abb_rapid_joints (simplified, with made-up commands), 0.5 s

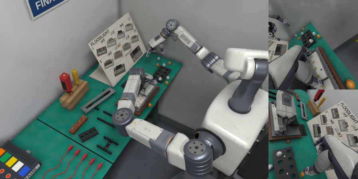R joints 61 36 -23 62 71 -91 -48, 668 -337 143, 0 0 -100, 58 82 0, 55, tips 15 -1 125, 15 94 125, 6 44 74, -10 40 66, -21 39 59. L joints 75 5 -83 68 87 -55 -23, 570 -144 48, 0 0 -100, -17 99 0, 63, tips 15 6 124, 15 -101 125, 6 -44 67, -10 -41 60, -22 -41 54. Torso joints 618. Base. Camera -15 653 1068, 45 -52 -72, -75 -66 0
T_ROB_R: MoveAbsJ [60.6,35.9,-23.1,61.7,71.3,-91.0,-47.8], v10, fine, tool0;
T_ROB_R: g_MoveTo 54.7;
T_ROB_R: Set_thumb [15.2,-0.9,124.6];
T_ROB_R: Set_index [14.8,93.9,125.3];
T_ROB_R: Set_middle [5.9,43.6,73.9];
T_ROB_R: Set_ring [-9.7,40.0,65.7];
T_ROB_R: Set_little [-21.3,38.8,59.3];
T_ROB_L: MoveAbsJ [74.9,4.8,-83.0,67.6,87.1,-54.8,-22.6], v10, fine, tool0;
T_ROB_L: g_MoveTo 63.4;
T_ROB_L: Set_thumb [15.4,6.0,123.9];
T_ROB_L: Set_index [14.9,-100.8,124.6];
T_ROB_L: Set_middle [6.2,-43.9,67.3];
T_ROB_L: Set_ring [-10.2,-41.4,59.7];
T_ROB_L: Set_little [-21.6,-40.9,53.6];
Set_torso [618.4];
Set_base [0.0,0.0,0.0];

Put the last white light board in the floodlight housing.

T_ROB_R: MoveAbsJ [60.6,35.9,-23.1,61.7,71.3,-91.0,-47.7], v10, fine, tool0;
T_ROB_R: g_MoveTo 54.6;
T_ROB_R: Set_thumb [14.7,-1.2,124.1];
T_ROB_R: Set_index [14.8,94.1,125.3];
T_ROB_R: Set_middle [5.9,43.6,74.1];
T_ROB_R: Set_ring [-9.8,40.1,65.6];
T_ROB_R: Set_little [-21.2,38.8,59.7];
T_ROB_L: MoveAbsJ [74.8,4.8,-83.1,67.6,87.0,-54.7,-22.7], v10, fine, tool0;
T_ROB_L: g_MoveTo 65.2;
T_ROB_L: Set_thumb [15.4,8.1,123.9];
T_ROB_L: Set_index [14.9,-103.0,124.5];
T_ROB_L: Set_middle [6.3,-43.9,67.4];
T_ROB_L: Set_ring [-10.3,-41.5,59.9];
T_ROB_L: Set_little [-20.7,-40.0,53.2];
